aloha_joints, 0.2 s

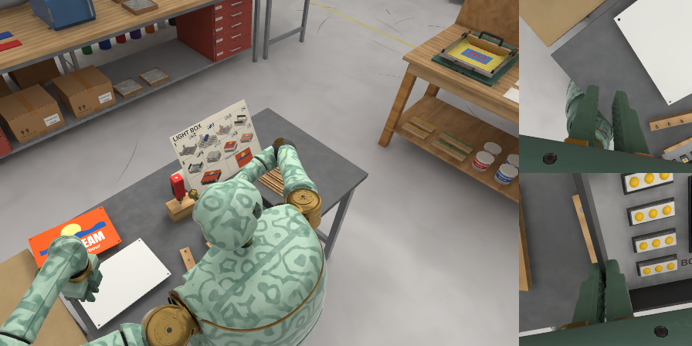R joints 84 43 -108 128 -139 90 64, 320 -159 107, 0 0 -100, -2 -100 0, 4. L joints 123 75 -106 134 141 -115 -44, 323 307 312, -1 1 -100, 64 -77 -1, 15. Torso joints 394. Base. Camera -282 346 1305, 45 -52 -73, -72 -70 5
[2.138, 1.305, -1.846, 2.333, 2.466, -2.004, -0.763, 0.14, 1.458, 0.753, -1.882, 2.237, -2.428, 1.575, 1.112, 0.04, 0.394, 0.000, 0.000, 0.000]

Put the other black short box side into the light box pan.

[2.137, 1.304, -1.847, 2.333, 2.464, -2.003, -0.763, 0.14, 1.448, 0.744, -1.898, 2.223, -2.443, 1.553, 1.122, 0.00, 0.394, 0.000, 0.000, 0.000]
